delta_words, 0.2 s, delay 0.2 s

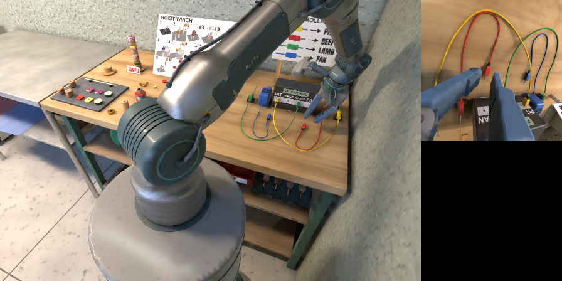R 361 575 748, -25 96 14, -83 -29 47, 22. Base. Camera 643, -1 68 73, 100 2 0

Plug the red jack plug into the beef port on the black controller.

R left 14 down 25 away 4 ccw 1 B500500500
